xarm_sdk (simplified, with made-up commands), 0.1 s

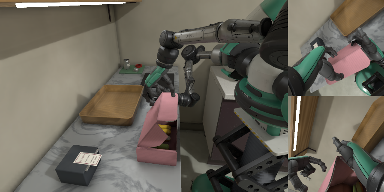R 464 -111 198, 61 73 30, 77 -64 -1, 0, tips 64 96 80, 23 80 105, 5 84 111, -13 78 105, -33 68 91. L 442 -34 240, -33 7 -94, -92 21 33, 71, tips 15 -4 124, 23 -90 125, 6 -90 125, -10 -40 66, -22 -39 60. Base. Camera 523 535 564, -2 -88 -48, -100 5 -5
right.set_servo_cartesian([463.6, -111.3, 197.7, -2.3, -72.2, -127.5])
right.set_gripper_position(0)
right.move_thumb(64.2, 95.8, 79.5)
right.move_index(23.2, 80.3, 104.7)
right.move_middle(4.7, 84.4, 111.0)
right.move_ring(-12.9, 78.0, 105.5)
right.move_little(-32.6, 68.2, 90.9)
left.set_servo_cartesian([441.7, -34.1, 239.7, 160.5, -0.2, -103.1])
left.set_gripper_position(626)
left.move_thumb(15.2, -4.0, 124.1)
left.move_index(23.5, -89.6, 125.0)
left.move_middle(6.1, -89.8, 125.4)
left.move_ring(-10.1, -40.1, 66.3)
left.move_little(-21.6, -38.9, 59.8)
base.move(0.0, 0.0, 0.0)

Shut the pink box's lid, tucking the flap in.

right.set_servo_cartesian([463.2, -111.3, 197.2, -3.1, -72.3, -126.8])
right.move_thumb(63.9, 95.3, 80.2)
right.move_index(23.2, 80.8, 104.8)
right.move_middle(4.6, 84.5, 110.6)
right.move_ring(-12.9, 77.9, 105.4)
right.move_little(-33.9, 67.2, 90.7)
left.set_servo_cartesian([436.2, -34.4, 216.3, 161.4, 0.0, -103.1])
left.set_gripper_position(618)
left.move_thumb(15.2, -4.6, 124.2)
left.move_index(23.5, -89.1, 125.0)
left.move_middle(6.1, -89.4, 125.3)
left.move_ring(-10.2, -40.2, 66.4)
left.move_little(-20.6, -39.0, 59.4)
base.move(0.0, -0.1, 0.0)
